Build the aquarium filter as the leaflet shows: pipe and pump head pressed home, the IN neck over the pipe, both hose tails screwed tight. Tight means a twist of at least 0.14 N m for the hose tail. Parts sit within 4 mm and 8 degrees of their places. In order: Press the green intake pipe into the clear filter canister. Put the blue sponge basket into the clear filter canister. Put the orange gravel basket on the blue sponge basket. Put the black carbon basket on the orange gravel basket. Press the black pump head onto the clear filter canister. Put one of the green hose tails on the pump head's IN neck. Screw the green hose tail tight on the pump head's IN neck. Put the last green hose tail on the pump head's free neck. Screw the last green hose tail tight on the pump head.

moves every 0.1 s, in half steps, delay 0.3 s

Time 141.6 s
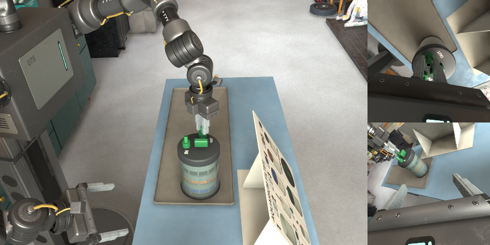C537 R449665386571548550535537414110e340645337 L503672466500600500565500424019e472574515

L500500500500382500500
L498502501500384500500
L498500501500382500500
L500500500500382500500e506518505
L500500500500382500500e504512502
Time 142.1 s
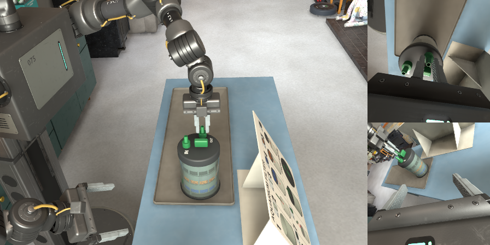C537 R449665386571548550535537414110e340645337 L502672466500600500599500517019e476582518

L500500500500384500500e500502500
L500500500500382500500e500498500
L500500500500382500500
L500500500500380500500e499498498
L499500503500382500500
